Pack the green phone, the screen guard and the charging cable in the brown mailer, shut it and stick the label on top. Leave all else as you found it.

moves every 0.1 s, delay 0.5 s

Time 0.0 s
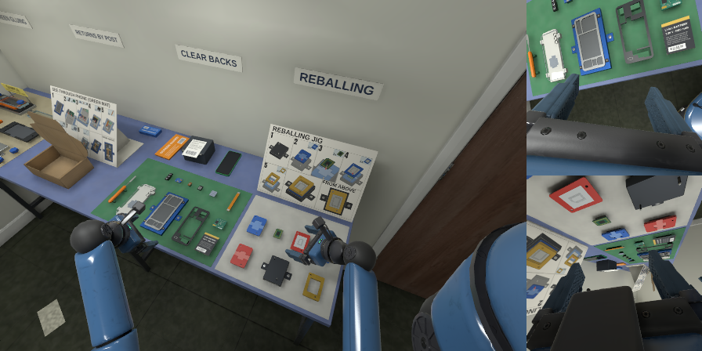C548 R531687349448567552436510424094e549654239 L410678351504585553567537435094e439654251

hold
R505499501502497495500
R514499503505492486492
R524498506508486477500
R531498508509481469500
R536498509509478465500
R537497510507477465500
R538496510505477465500
R539495509503476464500
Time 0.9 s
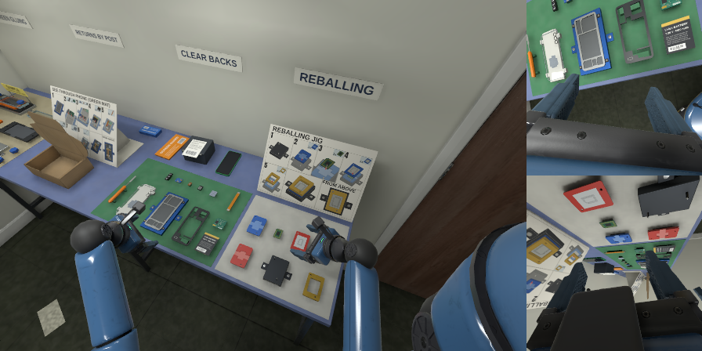C548 R535686350454572552445523420086e549654240 L410678351504585553567537435094e439654251

R539495509501476464500
R539495510498477465500
R539494510495477465500
R538494510493477465500
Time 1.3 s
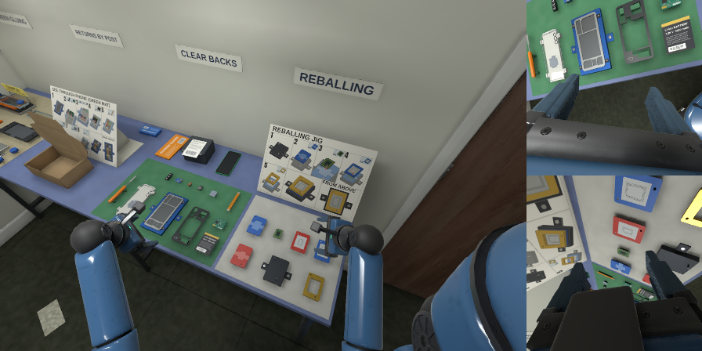C548 R551685354477583550494550414086e550656247 L410678351504585553567537435094e439654251

R533494509492481469500
R526495507492485476500
R516497504495491485500
R507498501
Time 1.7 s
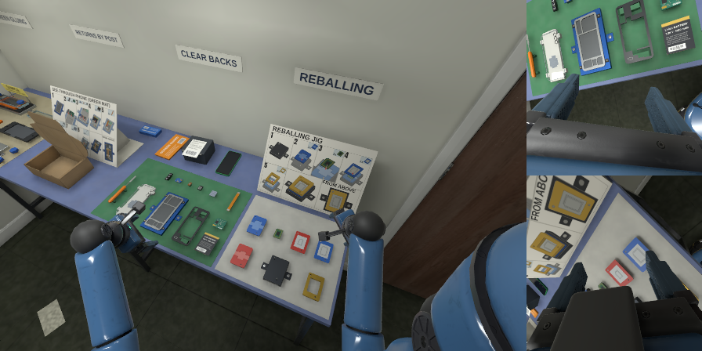C548 R571683359510588546556533424086e552657257 L410678351504585553567537436094e439654251

hold
R500499500500500500500
hold
hold
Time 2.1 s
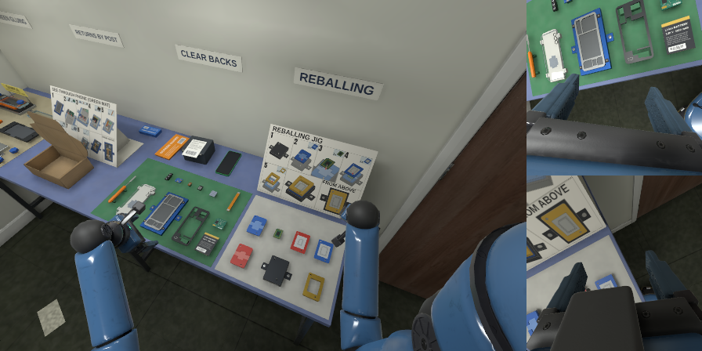C548 R582681362531585542578503437086e553657261 L410678351504585553567537435094e439654251

hold
B502501501
B505503501
B507505502
B509506502
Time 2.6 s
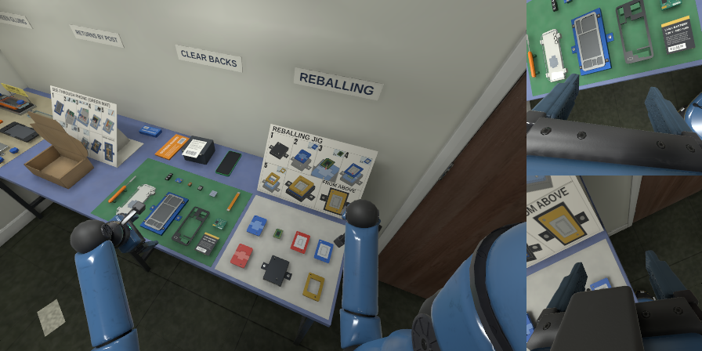C548 R583681362533585542579500438086e553657262 L410678351504585553567537435094e439654251

B511507503
R499500500 B514508504
B516510505
B517511505
B519512505
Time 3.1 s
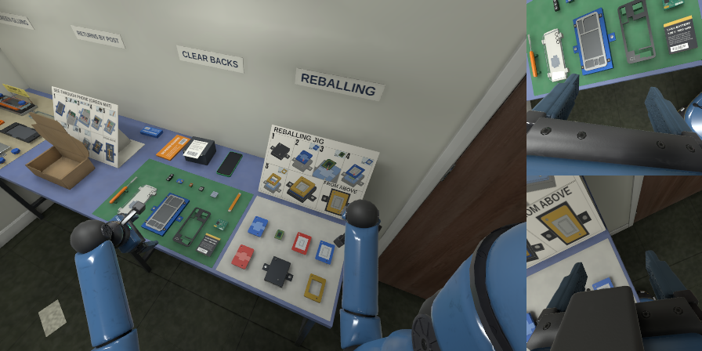C548 R582681362533585542579500438086e552657263 L410678351504585553567537436094e439654252

B521513506
B523515506
B525516507
B527517507
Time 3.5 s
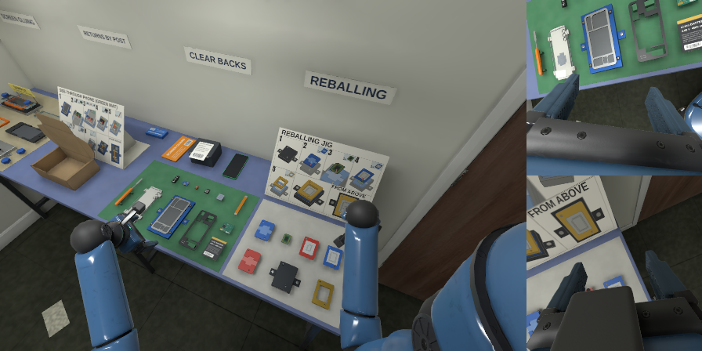C548 R582681362533585542579500438086e552657262 L410678351504585553567537436094e439654251

B528518508
B529519508
B531520509
B533521509
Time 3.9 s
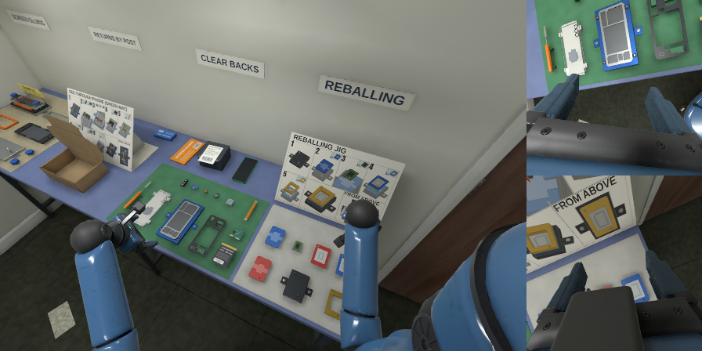C548 R582681362533585542579500438086e552657262 L410678351504585553567537436094e439654251

B534522510
B535523510
B536523510
B537524510
